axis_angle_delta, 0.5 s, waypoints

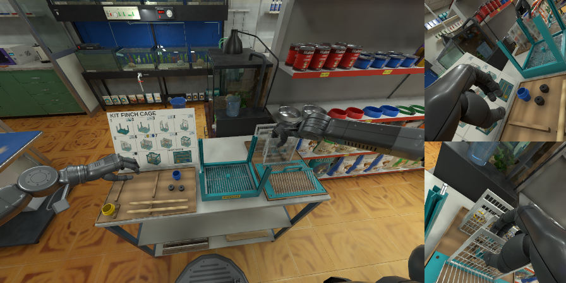R 531 -352 176, 13 0 -99, 99 -3 13, 30, tips 15 25 125, 23 69 126, 6 69 125, -10 40 66, -22 39 60. L 405 265 173, 27 -39 -88, -50 72 -47, 16, tips 15 -31 125, 24 -62 125, 6 -62 125, -10 -40 66, -21 -39 60. Base. Head -5 43. Camera 74 -7 629, 73 -6 -68, -9 -100 0

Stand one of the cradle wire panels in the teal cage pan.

right position: 0.1 -4.4 0.4; rotation: -0.06 0.91 0.41 7.6; gripper: 3.0; thumb: 0.0 -0.1 -0.1; index: 0.0 0.0 0.0; ring: 0.0 0.0 -0.1; little: 0.0 0.0 0.0
left position: 0.0 0.0 -0.1; rotation: -0.79 0.60 0.14 0.1; gripper: 1.5; thumb: 0.0 0.0 0.0; index: 0.0 0.0 0.0; middle: 0.0 0.0 0.0; ring: 0.0 0.0 0.1; little: 0.0 0.0 0.0
base: 0.0 0.0 0.0
head: 0.0 -0.1
